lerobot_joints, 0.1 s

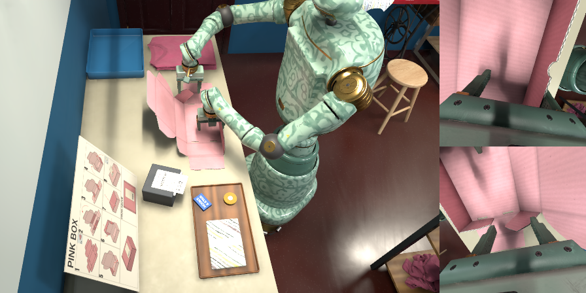R joints 72 35 -74 91 105 -111 7, 509 -180 82, 0 0 -100, 99 -12 0, 73. L joints 55 9 -64 83 92 -112 1, 445 -11 20, -10 -17 -98, -99 13 7, 90. Torso joints 325. Base. Camera 745 896 1123, -22 -57 -79, -97 24 10
{"right_j1.pos": 71.9, "right_j2.pos": 34.6, "right_j3.pos": -74.0, "right_j4.pos": 91.3, "right_j5.pos": 105.1, "right_j6.pos": -111.0, "right_j7.pos": 6.6, "right_grip.pos": 66, "left_j1.pos": 54.9, "left_j2.pos": 8.9, "left_j3.pos": -63.9, "left_j4.pos": 82.5, "left_j5.pos": 92.2, "left_j6.pos": -112.4, "left_j7.pos": 0.8, "left_grip.pos": 82, "t1.pos": 325.0, "forward.pos": 0.0, "left.pos": 0.0, "turn_left.pos": 0.0}

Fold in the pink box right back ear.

{"right_j1.pos": 71.4, "right_j2.pos": 35.8, "right_j3.pos": -74.7, "right_j4.pos": 94.3, "right_j5.pos": 105.3, "right_j6.pos": -111.0, "right_j7.pos": 8.6, "right_grip.pos": 66, "left_j1.pos": 54.6, "left_j2.pos": 7.9, "left_j3.pos": -63.7, "left_j4.pos": 79.3, "left_j5.pos": 93.5, "left_j6.pos": -112.3, "left_j7.pos": -1.3, "left_grip.pos": 82, "t1.pos": 324.1, "forward.pos": 0.0, "left.pos": 0.1, "turn_left.pos": 0.0}
